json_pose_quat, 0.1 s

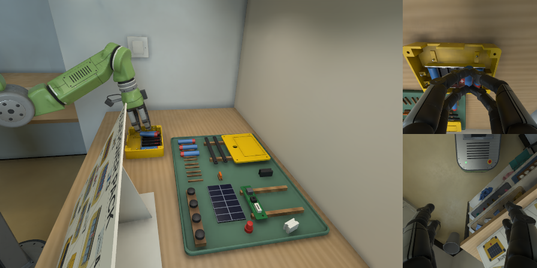R 378 -91 962, 0 0 -100, 0 100 0, 126, tips 18 -74 147, 18 74 147, -18 74 147, -18 -74 147. L 265 549 858, 17 16 -97, -69 72 0, 0, tips 19 5 147, 18 -7 147, -18 -7 147, -18 6 147. Base. Camera 815 51 1237, -45 75 -49, 84 54 5
{"right": {"position": [0.378, -0.091, 0.962], "rotation": [0.001, 0.000, -1.000, 0.001], "gripper": 0.126, "thumb": [0.018, -0.074, 0.147], "index": [0.018, 0.074, 0.147], "middle": [-0.018, 0.074, 0.147], "ring": [-0.018, -0.074, 0.147]}, "left": {"position": [0.265, 0.549, 0.858], "rotation": [0.112, -0.370, 0.921, 0.043], "gripper": 0.000, "thumb": [0.019, 0.005, 0.147], "index": [0.018, -0.007, 0.147], "middle": [-0.018, -0.007, 0.147], "ring": [-0.018, 0.006, 0.147]}, "base": [0.000, 0.000, 0.000]}

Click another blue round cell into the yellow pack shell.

{"right": {"position": [0.377, -0.091, 0.962], "rotation": [0.000, 0.000, -1.000, 0.000]}, "left": {"position": [0.258, 0.541, 0.851], "rotation": [0.178, -0.369, 0.909, 0.073], "thumb": [0.019, 0.001, 0.145], "index": [0.018, -0.002, 0.144], "middle": [-0.018, -0.002, 0.144], "ring": [-0.018, 0.000, 0.144]}}
